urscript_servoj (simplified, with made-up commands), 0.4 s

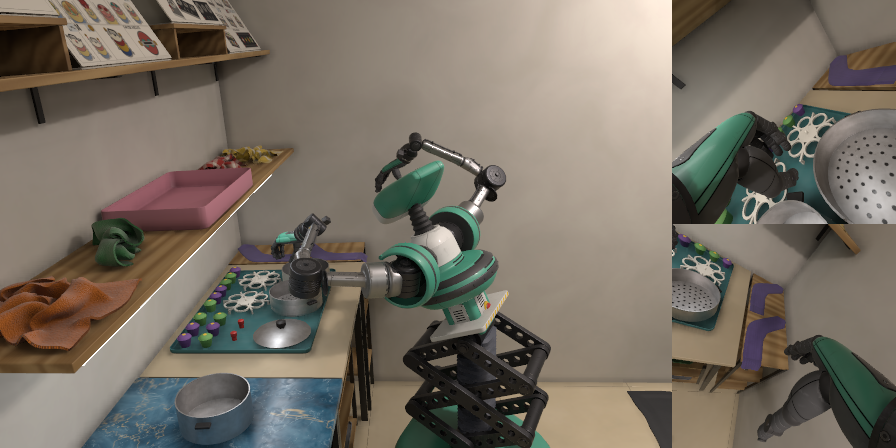R joints 59 117 12 118 118 -85 30, 418 -325 304, 1 0 -100, 100 0 1, 96, tips 15 -12 123, 21 106 124, 4 106 125, -13 107 122, -28 104 102. L joints 123 44 -85 111 50 -74 68, 655 86 143, 32 -3 -95, -94 6 -32, 26, tips 15 -26 124, 21 -67 125, 4 -68 125, -12 -68 121, -27 -70 109. Torso joints 64. Base. Camera -535 1614 885, 51 -80 -31, -86 -51 -8
right: servoj([1.0226, 2.0362, 0.2053, 2.0518, 2.0510, -1.4903, 0.5195])
right: rq_move(0)
right: set_thumb([0.015, -0.012, 0.123])
right: set_index([0.021, 0.106, 0.124])
right: set_middle([0.004, 0.106, 0.125])
right: set_ring([-0.013, 0.107, 0.122])
right: set_little([-0.028, 0.104, 0.102])
left: servoj([2.1455, 0.7675, -1.4764, 1.9418, 0.8742, -1.2965, 1.1872])
left: rq_move(185)
left: set_thumb([0.015, -0.026, 0.124])
left: set_index([0.021, -0.067, 0.125])
left: set_middle([0.004, -0.068, 0.125])
left: set_ring([-0.012, -0.068, 0.121])
left: set_little([-0.027, -0.070, 0.109])
set_torso([0.064])
set_base([0.000, 0.000, 0.0000])

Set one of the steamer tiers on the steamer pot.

right: servoj([1.0247, 2.0367, 0.2071, 2.0495, 2.0533, -1.4924, 0.5187])
left: servoj([2.1974, 0.4438, -1.5260, 1.8389, 0.8214, -1.6771, 1.5495])
left: rq_move(176)
left: set_thumb([0.015, -0.024, 0.124])
left: set_index([0.021, -0.069, 0.125])
left: set_middle([0.004, -0.070, 0.125])
left: set_ring([-0.012, -0.070, 0.121])
left: set_little([-0.027, -0.072, 0.109])
set_base([0.000, 0.000, -0.0006])
